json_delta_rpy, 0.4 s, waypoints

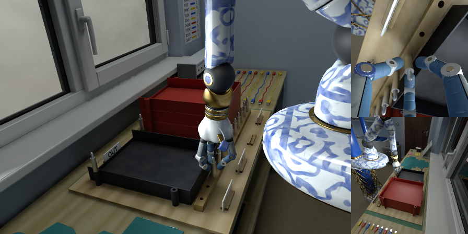R 361 33 70, 9 0 -100, 100 0 9, 23, tips 0 -19 146, 17 10 147, -17 10 147. Base. Camera 152 642 519, 41 -81 -42, -90 -42 -8

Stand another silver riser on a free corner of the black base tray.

{"arm": {"position": {"x": 0.1, "y": 0.1, "z": -4.2}, "rotation": {"roll": 0.1, "pitch": -0.1, "yaw": 0.0}, "grip": 0.13, "thumb": {"thumb_x": 0.0, "thumb_y": 2.0, "thumb_z": 1.0}, "index": {"index_x": -3.0, "index_y": -2.0, "index_z": 0.0}, "middle": {"middle_x": 3.0, "middle_y": -2.0, "middle_z": 0.0}}, "base": {"forward": -0.2, "left": -0.1, "turn_left": 0.0}}
